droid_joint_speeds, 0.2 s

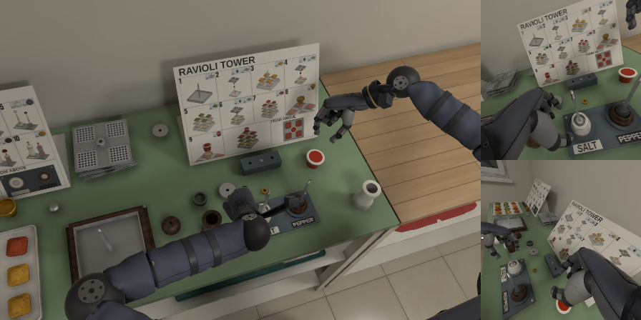R joints 93 50 -90 76 125 -62 -13, 601 -201 207, -29 35 -89, 77 64 0, 16, tips 15 25 124, 15 69 126, 6 43 74, -10 40 66, -21 39 59. L joints 85 35 -98 120 40 -71 110, 506 28 101, 5 -34 -94, -99 -13 -1, 34, tips 15 -13 124, 15 -80 125, 6 -44 74, -10 -41 66, -21 -39 60. Torso joints 708. Base. Camera 158 266 1015, 46 -24 -85, -35 -93 7

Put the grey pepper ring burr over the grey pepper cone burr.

[0.00, 0.00, 0.00, -0.01, 0.00, 0.00, -0.01, 0.84, 0.000, 0.000, 0.000, 0.000, 0.000, 0.000, 0.000, 0.000, 0.000, 0.000, 0.000, 0.000, 0.000, 0.000, 0.000, 0.11, 0.20, 0.09, 0.13, 0.18, -0.01, -0.13, 0.65, 0.000, 0.000, 0.000, 0.000, 0.000, 0.000, 0.000, 0.000, 0.000, 0.000, 0.000, 0.000, 0.000, 0.000, 0.000, 0.000, 0.000, 0.000, 0.00]
